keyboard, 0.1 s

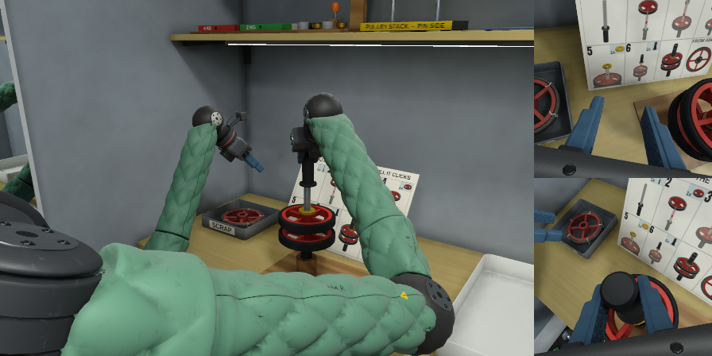R 104 327 1161, -9 71 70, 99 0 13, 31. L -40 391 1315, 62 72 31, 45 0 -90, 40. Base. Camera 680, 0 31 95, 100 2 0

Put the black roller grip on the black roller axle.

R> a1 f7 s1 x31
